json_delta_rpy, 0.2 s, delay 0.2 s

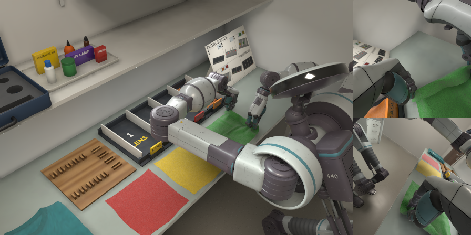R 443 -263 38, 0 0 -100, -4 100 0, 0, tips 21 41 152, 30 59 153, 6 59 152. L 627 -297 37, 0 -2 -100, -4 100 -2, 0, tips 18 -53 151, 30 -65 154, 6 -63 154. Base. Camera -143 965 1131, 53 -57 -63, -72 -69 2

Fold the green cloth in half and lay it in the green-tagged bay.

{"right": {"grip": 0.64, "thumb": {"thumb_x": 0.1, "thumb_y": -0.2, "thumb_z": 0.2}, "index": {"index_x": 0.0, "index_y": 3.4, "index_z": -0.6}, "middle": {"middle_x": 0.4, "middle_y": 2.3, "middle_z": -1.1}}, "left": {"grip": 0.61, "thumb": {"thumb_x": -0.3, "thumb_y": 7.9, "thumb_z": -1.0}, "index": {"index_x": 0.1, "index_y": -3.9, "index_z": -0.7}, "middle": {"middle_x": 1.2, "middle_y": -0.8, "middle_z": -1.6}}}
